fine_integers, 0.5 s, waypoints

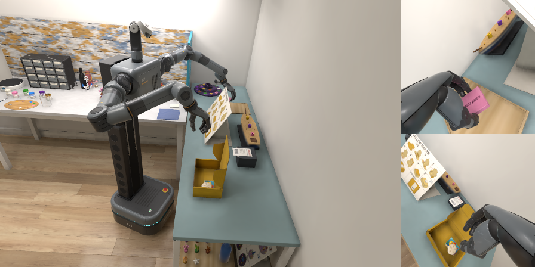R 538 -220 1213, -7 -6 -100, 76 65 -9, 21, tips 17 28 124, 25 65 125, 6 65 124, -14 66 121. L 443 692 967, 1 -1 -100, -100 4 -1, 47, tips 17 -15 123, 26 -78 125, 6 -79 125, -15 -80 121. Base. Camera 886 -1121 1838, -29 78 -56, 92 39 7
53803,-22016,121328,-12968,-28165,1230,2050,1673,2832,12378,2519,6546,12455,560,6519,12429,-1425,6571,12093,44290,69173,96707,-21757,22646,-296,4699,1713,-1496,12337,2638,-7802,12457,560,-7886,12466,-1550,-7950,12128,0,0,0

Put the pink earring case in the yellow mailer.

53782,-22036,121309,-12945,-28173,1218,2035,1682,2826,12380,2563,6493,12464,560,6534,12435,-1453,6601,12137,46441,69535,115500,-25679,18319,-141,3216,1792,-2772,12145,2542,-7052,12374,560,-7462,12409,-1548,-7829,12114,0,0,3
